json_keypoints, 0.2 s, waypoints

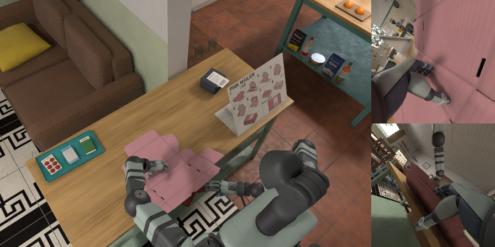R 302 -71 885, 49 54 -68, 45 52 73, 81, tips 13 -10 103, 18 89 104, 3 89 105, -11 91 102. L 538 70 834, 0 -2 -100, 18 98 -2, 75, tips 12 4 104, 18 -83 105, 3 -83 105, -10 -84 102. Base. Camera 47 333 2120, 42 -36 -83, -59 -81 5
{"right": {"points": [243.2, -136.3, 967.6, 279.0, -97.3, 848.7, 324.2, -45.3, 922.0], "thumb": [12.7, -10.4, 103.3], "index": [17.6, 89.1, 104.0], "middle": [3.4, 89.4, 104.9], "ring": [-10.7, 91.5, 102.1]}, "left": {"points": [538.8, 72.6, 954.2, 546.7, 116.9, 833.4, 529.6, 23.9, 835.2], "thumb": [12.3, 4.0, 104.3], "index": [17.6, -83.2, 105.1], "middle": [3.2, -83.1, 105.2], "ring": [-10.4, -84.0, 102.1]}, "base": [0.0, 0.0, 0.000]}

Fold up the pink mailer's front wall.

{"right": {"points": [188.5, -160.7, 895.4, 225.7, -119.1, 777.9, 270.1, -68.7, 852.8], "thumb": [12.8, -10.3, 103.3], "index": [17.5, 88.8, 104.2], "middle": [3.4, 89.6, 104.6], "ring": [-11.2, 91.4, 101.9]}, "left": {"points": [538.1, 70.6, 946.2, 544.9, 117.6, 826.4, 529.0, 24.9, 826.1], "thumb": [12.0, 2.7, 105.0], "index": [17.7, -83.6, 105.4], "middle": [0.7, -85.9, 106.2], "ring": [-10.5, -83.8, 102.2]}, "base": [-0.2, -0.5, 0.000]}
